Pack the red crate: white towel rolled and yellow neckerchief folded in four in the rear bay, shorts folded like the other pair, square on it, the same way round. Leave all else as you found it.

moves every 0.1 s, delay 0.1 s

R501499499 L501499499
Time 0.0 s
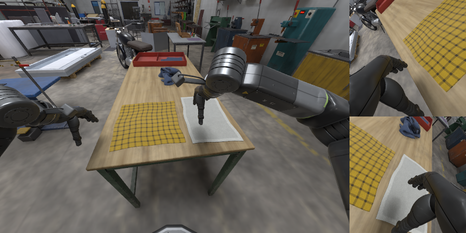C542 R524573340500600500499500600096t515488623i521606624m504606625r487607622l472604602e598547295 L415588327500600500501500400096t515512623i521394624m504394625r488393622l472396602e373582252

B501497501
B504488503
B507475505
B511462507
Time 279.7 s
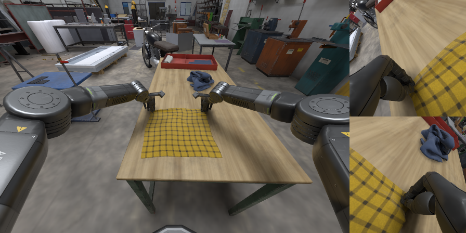C542 R545614392498600503495497600000t513548623i521547625m505548625r488547622l473549610e587548300 L466614393502600503494503400000t513460624i521451625m504453625r488453622l472451609e425544302

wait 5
R501498497501500500500 L500498497501500500500
R501494496503500500500 L500494496503500500500
R501489493505500500500 L499489493505500500500
R500484490506500500500 L499485490506500500500e485492494
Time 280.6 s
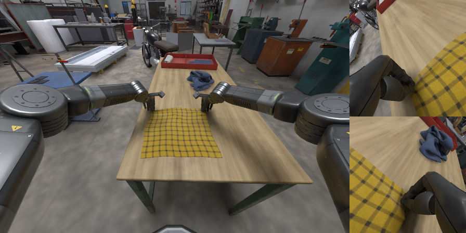C542 R545613391498600505495494600000t513548623i521547625m505548625r488547622l473549610e588547299 L466613392502600505494505400000t513460624i521451625m505452625r488453622l472451609e423543301

R499484488506500500500 L500484488506500500500
R499486489505500500500 L500486489506500500500
R500492493503500500500t502495501i500503501m499502500r500504500l500502500 L500491493
Rl500504500
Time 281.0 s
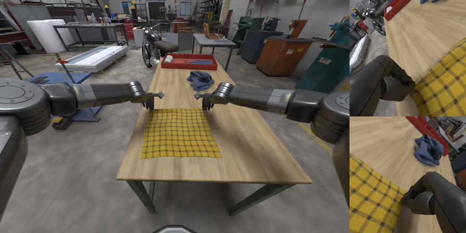C542 R545608388498599513495487599000t513548623i521547625m505548625r488547622l473549610e594543296 L466608389502599513494513401000t513459624i521452625m505452625r488453622l472451609e418538298

hold
Rt502510496i499494498m500498499
R499499499t502511495i499494497
Rt502505498i500497499m500499500
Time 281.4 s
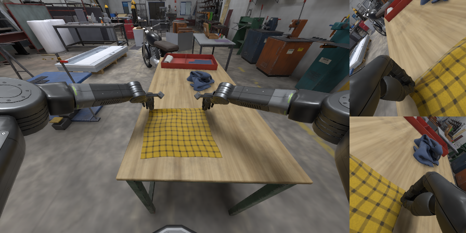C542 R545607387498599514495486599000t513546623i522550626m504550625r488550622l473553610e594542296 L466607389502599513494513401000t513459624i521452625m505452625r488453622l472451609e417538298

Rt501499500i500499500m500501501
Rt501498500i501500500m500501500
Rt500498500
Rt500498500i500502500m499501500
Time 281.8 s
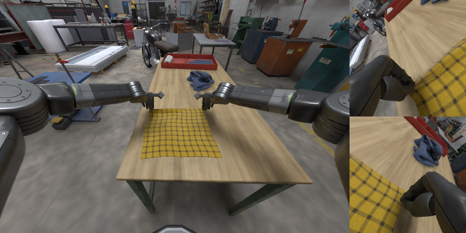C542 R545607387498599514495486599000t513545623i523549625m503550625r488550622l473553610e594542296 L466607389502599513494513401000t513459624i521452625m505452625r488453622l472451609e417538298

Ri500502501r500501500
R499499501499500500500t500494500i501507501m499506501r499505500l499504500
R497500504498500499500t501485501i501515502m499512501r500508500l499511500
R496500506497500499500t501480501i501519502m500517501r500517500l499515500
R495500505496500499500i500515500m501514500l500510500
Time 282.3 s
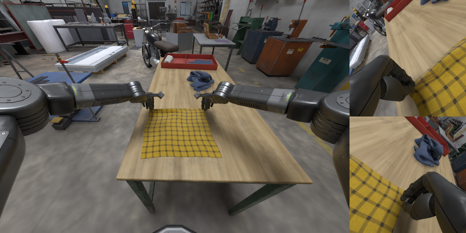C542 R545607388498599513495487599000t513541623i523553626m502554626r487554622l472556610e593543297 L466607389502599513494513401000t513459624i521452625m505452625r488453622l472451609e417538298

R496500505496500500500i499508499r500510500l501508499
R496500505497500500500t501498500m501502499
R497500505497500500500i499501499
R496500505496500499500i499500499l500501500
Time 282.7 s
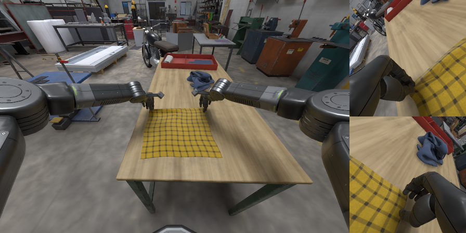C542 R543608391499600507495493600032t514523624i523571626m503570626r487570622l472571609e589544299 L466607388502599513494513401000t513459624i521452625m505452625r488453622l472451609e417538298

R496500505496500499500i499499500
R496500505497500499500
R498504503t501501501i499499500m501500500
R499509500
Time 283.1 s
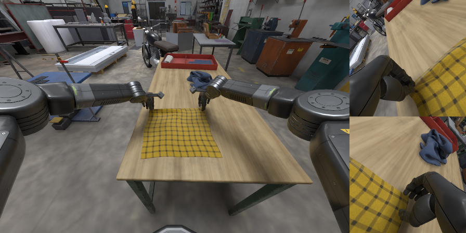C542 R541609393500600502495498600032t514523624i522570626m503570625r487570622l472572609e584545301 L466607388502599513494513401000t513459624i521452625m505452625r488453622l472451609e417538298

R500511499500500500500e495505502
R500510498
R500507499
R500505498
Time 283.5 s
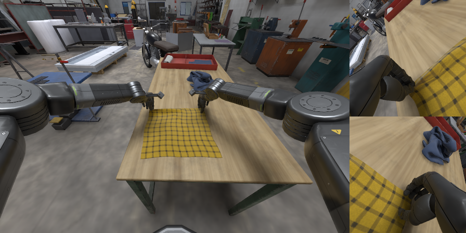C542 R541613393500600501495499600031t515524625i521569626m504570626r487570622l472572609e582547302 L466607389502599513494513401000t513459624i521452625m505452625r488453622l472451609e417538298

R500502499
R500503498
hold
hold
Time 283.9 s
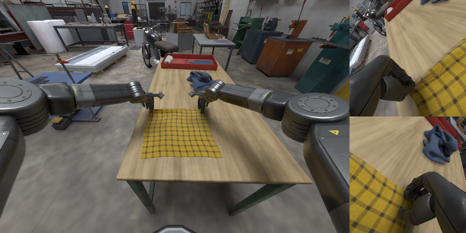C542 R541614394500600501495499600031t515524625i521569626m504570626r487570622l472572609e582548302 L466607389502599513494513401000t513459624i521452625m505452625r488453622l472451609e417538298

Rt500500499
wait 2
R500502499t500504500i500494500m500495500r500494500l500495500
hold
Ri500494500m500495500r500494499l500495500
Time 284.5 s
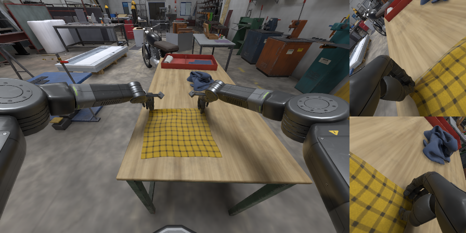C542 R541614394500600501495499600026t515525624i521567626m504567625r487567622l472569609e582548302 L466607389502599513494513401000t513459624i521452625m505452625r488453622l472451609e417538298

Rt500503501i500494500m500495500r500494499l500495500
Rt500504500i500494500m500495500r500494500l500495500
Rt501505500i500494500m500495500l500495500
Rt501506500i500493500m500495500r500495500l500495500
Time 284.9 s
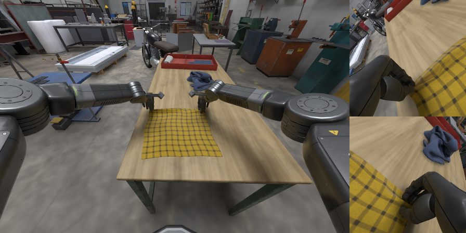C542 R541614394500600501495499600017t514528625i521559626m504561625r487559622l472562609e582548302 L466607389502599513494513401000t513459624i521452625m505452625r488453622l472451609e417538298

Ri500493500m500495500r500495500l500495500
Rt500506500i500493499m500495500r500495500l500495500
Rt500506500i500492499m500495500r500495500l501495500 L500499499
Rt500507500m500495500r500494500l501495500
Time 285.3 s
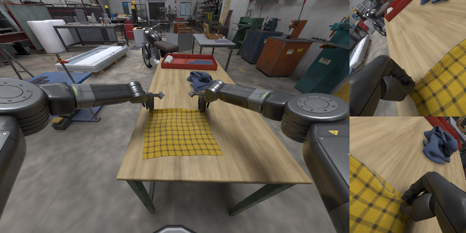C542 R541614394500600501495499600004t515534625i521551626m504554626r487553622l472556609e582548302 L466607389502599513494513401000t513459624i521452625m505452625r488453622l472451609e417538298

Rt500507500m500494500r500494500l500495500
Rt500504499m500494500l500495500
Rt502520493i499490496m500496498
Rt504536483i498482491m501492494
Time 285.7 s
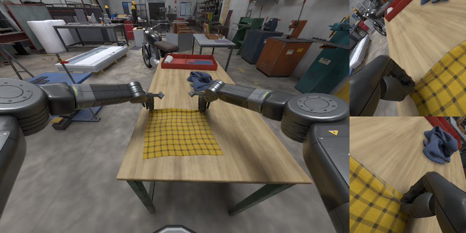C542 R541614394500600501495499600000t515535626i521549625m504548626r487547622l472550609e582548302 L466607389502599513494513401000t513459624i521452625m505452625r488453622l472451609e417538298

Rt507547474i497476487m501489493
Rt506545474
hold
hold
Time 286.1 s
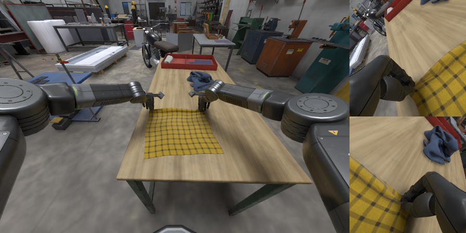C542 R541614394500600501495499600000t515540625i521550625m504548625r487547622l472549609e582548302 L466607389502599513494513401000t513459624i521452625m505452625r488453622l472451609e417538298

hold
hold
Rt506543474
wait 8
R501498497502500501500
R501494495505500502500
R501490493506500502500
R501486491507500501500 L500498498501500500500
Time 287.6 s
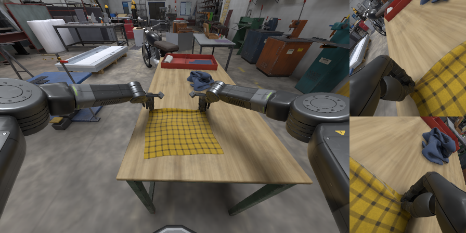C542 R541613393499600505495495600000t515540625i521550625m504548625r487547622l472549609e584547301 L466608389502599513494513401000t513459624i521452625m505452625r488453622l472451609e417538298

R501484490507500500500
R501486490506500500500
R501491493
hold
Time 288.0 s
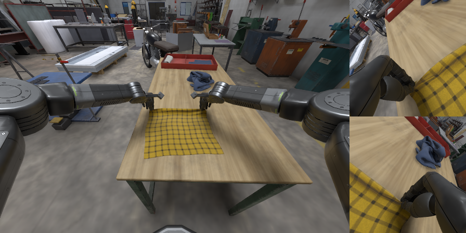C542 R541608390498599514495486599000t515540625i521549625m504548625r487547622l472549609e590543298 L466607389502599514494514401000t513459624i521452625m505452625r488453622l472451609e417538298

hold
hold
R499498499
hold
hold
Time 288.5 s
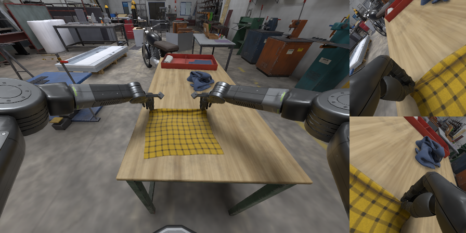C542 R542608389498599513495486599000t515540625i521549625m504548625r487547622l472549609e591543297 L466607389502599514494514401000t513459624i521452625m505452625r488453622l472451609e417538298

hold
R503493491501499500500 L501492489501498500500
R506487482502497500500e516489490 L502485479501497500500
R508482477502497500500 L503479473502497500500
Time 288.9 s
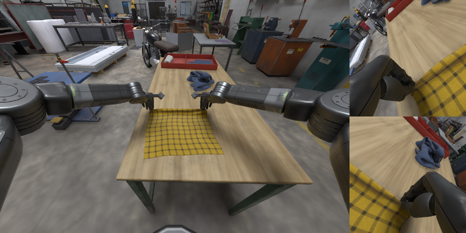C542 R542606387498599514494486599000t515540625i521549625m504548625r487547622l472549609e592542296 L466606386501599514496515401000t513459624i521451625m505452625r488453622l472451609e416537297

R508483477502497500500 L503480472502497500500
R508485478502497500500 L502482473501496500500
R508485479502496500500 L502482474501496500500
R506485480 L501482476e492485490
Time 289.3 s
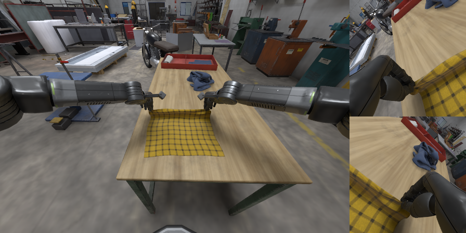C542 R545600379497598517489482598000t515540625i521549625m504548625r487547622l472549609e601537291 L467598376501599517500517401000t513459624i521451625m505452625r488453622l472451609e411530293

R504484481501499500500 L500483478502500501500e492486490
R502484481501500500500 L499483479e493486490
R502485481501500500500 L499484479501500501500
R502483482502500500500 L499482480501499500500
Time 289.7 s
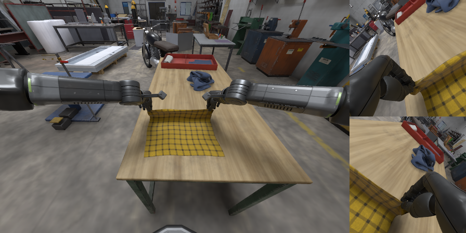C542 R546595372497598519488481597000t515540625i521549625m504548625r487547622l472549609e607535286 L468592368500598519501519402000t513459624i521452625m505452625r488453622l472451609e407525289

R503485482 L500484480501500500500
R503491482502501500500e508494490 L500491480502500500500
R503499482502500500500e509497490 L500499480502500501500
R502504482502500500500e508503493 L500504480502500501500
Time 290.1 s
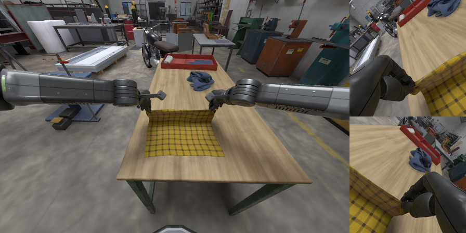C542 R547589365496598522488478597000t515540625i521549625m504548625r487547622l472549609e611532281 L469587360501598522501522402000t513459624i521452625m505452625r488453622l472451609e404521285

R502505483502500500500 L499506481502500501500
R502508483 L499509481502500500500
R503513482 L499515480
R502515482501500499500 L500517481e498504501
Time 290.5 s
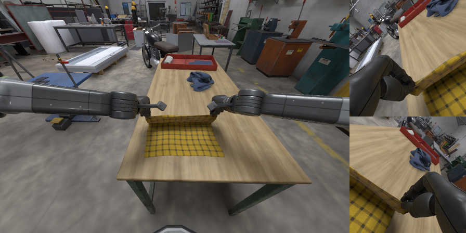C542 R547593358496597524488476596000t515540625i521549625m504548625r487547622l472549609e615534278 L469590352500597525501525403000t513459624i521452625m505452625r488453622l472451609e401522284

R502516482 L500518481
R503515482 L500517481
R503515483 L500517480501500501500
R502516482501501500500 L499517480
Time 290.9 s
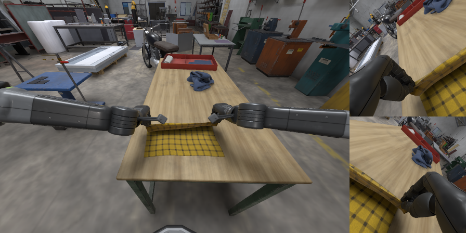C542 R547598352496597525488475596000t515540625i521549625m504548625r487547622l472549609e618538276 L470596346500597525501525403000t513459624i521452625m505452625r488453622l472451609e400524285

R502515483e505507496 L499517482
R502509489 L499511488
hold
hold
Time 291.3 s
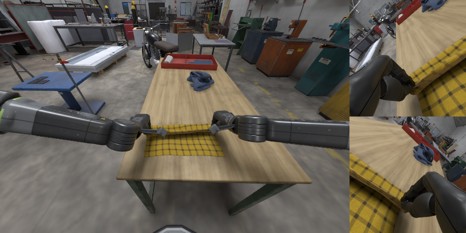C542 R548603346496596526488474596000t515540625i521549625m504548625r487547622l472549609e620541274 L470602339500597526501526403000t513459624i521452625m505452625r488453622l472451609e400527286

hold
R501500500
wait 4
R502500500500500500500
R502501498 L499501498
R502504491 L499505493
R502506484 L499510488
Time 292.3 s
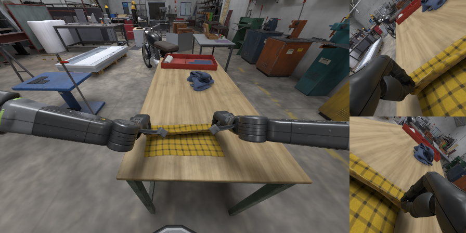C542 R548603345496596526488474596000t515540625i521549625m504548625r487547622l472549609e621541274 L470602339500597526501526403000t513459624i521452625m505452625r488453622l472451609e400527286

R502508480 L499512486e501504503
R501508481 L499511486
R502509484 L500510489
R502508488 L499510490
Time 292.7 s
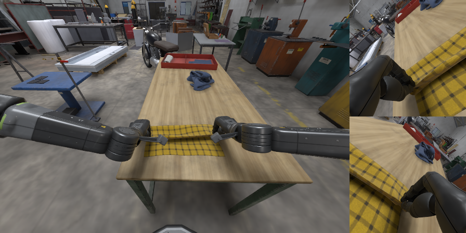C542 R548606338496596526488474596000t515540625i521549625m504548625r487547622l472549609e623543271 L470605333500597526501526403000t513459624i521452625m505452625r488453622l472451609e401529287

R502509489 L499510491
R501509489e502503498 L499509491
R501509489e502502498 L499510491
R502508490 L499508492e500513503
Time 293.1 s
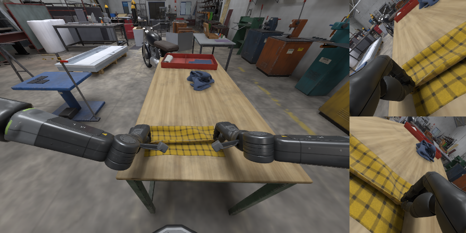C542 R548609333496596526488474596000t515540625i521549625m504548625r487547622l472549609e624545270 L470609330500597526501526403000t513459624i521452625m505452625r488453622l472451609e401531288

L499506495
R501502498
hold
hold
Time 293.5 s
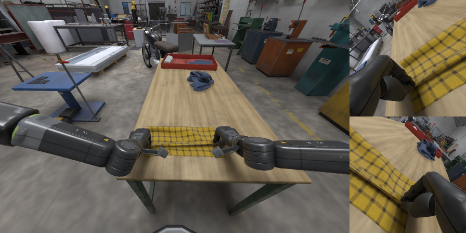C542 R549612331496596526488474596000t515540625i521549625m504548625r487547622l472549609e625547270 L471612328500597526501526403000t513459624i521452625m505452625r488453622l472451609e401535289

Lt508459475
hold
hold
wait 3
R501500498498500499500t506542475 L499500498498500500500t508461476
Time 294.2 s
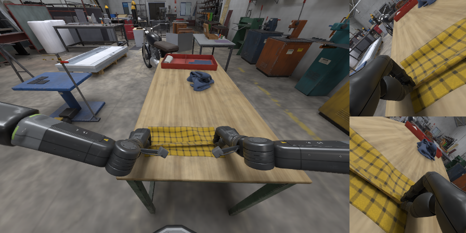C542 R549612331496596526488474596000t515540625i521549625m504548625r487547622l472549609e625547270 L471612328500597526501526403000t513457624i521452625m505450626r488453622l472451609e400535289

R501500497497500499500t504532483i498484492m501496496r500505501l499505501 L499500497497500500500t506471484i498513494m500507495r499495500l499495501
R501499497496500499500t501506496i500504499m500511500r499518502l498513501 L498500497496500500500t504495496i500495499m499491499r499486501l498486502
R500499497496500500500t500485500i500518500m500518501r499520500l499520501 L498500497495500500500t502518501i500481501m499478501r499478501l500480501
R500499497496500500500t500479501i499519501m500521501r501514499l501519500 L499500497495500500500t502523502i499479501m500482500r500484500l502481499
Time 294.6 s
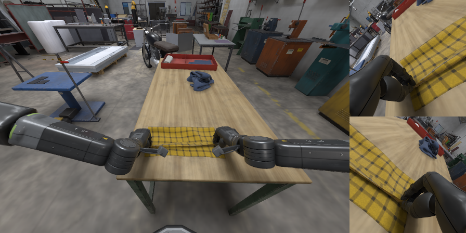C542 R549612330497597523488477597000t515542624i522553626m504551624r487554623l471554610e624546269 L471612327501597523501523403000t513457623i523451625m504447626r487447622l471445610e400534289

R500499497496500500500t500480501i499517499r501508498l502511499 L500500496496500500500t502522502i498481500m500488499r501492499l502489499
R500499496495500499500t500492500i500507499m500506500r501506499l501506499 L500500496496500500500t500509500i499492499r501495499l501495499
R499499496495500499500i500501499r500504500 L500499496495500500500t500501500i500498500m500499500
R499499496495500500500 L500499496495500500500r500497500
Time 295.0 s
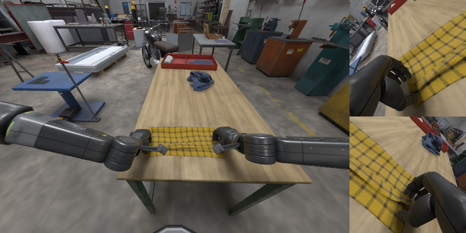C542 R549612329497599515488484598035t515522624i521572625m504572626r488571621l472573609e624545269 L470612326501599516501516401037t515479624i521428625m504428625r488430622l472427609e399534288

R500499496495500500500 L500499496495500499500
R500499496495500500500 L500499496495500499500
R500499495495500499500 L500499495495500500500
R500499492 L500500492
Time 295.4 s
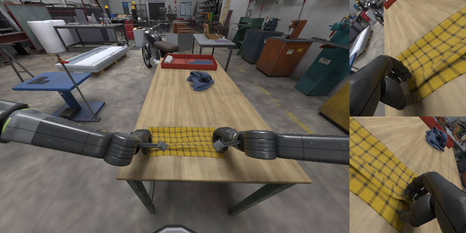C542 R549612327497600510488490599035t515522624i521571625m504571625r488572622l472574609e624543270 L471612324501600510501510400035t515478625i521428626m504428626r487428622l472426609e399532287

R500499488498500500500 L500499488498500500500e501496500
R500499486498500500500 L500499486498500500500e501496500
R501499486 L501499485498500500500e500497500
R501499486498500499500 L501499486e500500501
